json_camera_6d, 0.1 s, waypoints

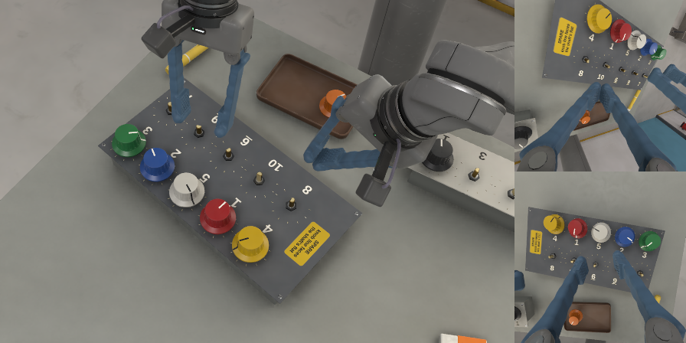R -72 -73 799, -10 72 68, -92 -32 20, 44. L 80 -21 779, -45 22 86, -73 -64 -22, 0. Camera 815, 3 -51 -86
{"right": {"position": [-0.072, -0.073, 0.799], "rotation": [-0.369, 0.609, -0.702, -0.924, -0.324, 0.205], "gripper": 0.044}, "left": {"position": [0.080, -0.021, 0.779], "rotation": [-0.507, 0.732, -0.455, -0.734, -0.644, -0.218], "gripper": 0.000}}

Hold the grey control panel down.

{"right": {"position": [-0.054, 0.020, 0.798], "rotation": [-0.249, 0.519, -0.818, -0.958, -0.258, 0.127], "gripper": 0.044}, "left": {"position": [0.016, 0.026, 0.807], "rotation": [-0.457, 0.754, -0.473, -0.623, -0.650, -0.434], "gripper": 0.000}}
